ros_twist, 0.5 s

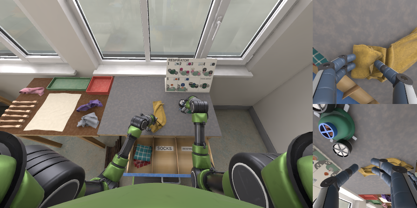R 530 -195 892, 25 27 -93, -92 37 -14, 29, tips 0 -24 145, 12 22 147, -12 23 147. L 428 37 784, 8 -7 -99, 73 -67 11, 42, tips 0 30 145, 12 -29 147, -12 -29 146. Base. Head 0 57. Camera 102 0 1601, 54 0 -84, 0 -100 0

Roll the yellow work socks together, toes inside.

right_twist: {linear: {x: 0.000, y: 0.000, z: 0.000}, angular: {x: 0.00, y: 0.00, z: 0.00}}
right_gripper: {position: 0.030}
right_thumb: {thumb_x: 0.000, thumb_y: 0.000, thumb_z: 0.000}
right_index: {index_x: 0.000, index_y: 0.000, index_z: 0.000}
right_middle: {middle_x: 0.000, middle_y: 0.000, middle_z: 0.000}
left_twist: {linear: {x: -0.001, y: 0.002, z: 0.000}, angular: {x: 0.00, y: 0.01, z: 0.00}}
left_gripper: {position: 0.042}
left_thumb: {thumb_x: 0.000, thumb_y: 0.000, thumb_z: 0.000}
left_index: {index_x: 0.000, index_y: 0.000, index_z: 0.000}
left_middle: {middle_x: 0.000, middle_y: 0.000, middle_z: 0.000}
cmd_vel: {linear: {x: 0.000, y: 0.000}, angular: {z: 0.000}}
head: {pan: 0.00, tilt: 0.00}
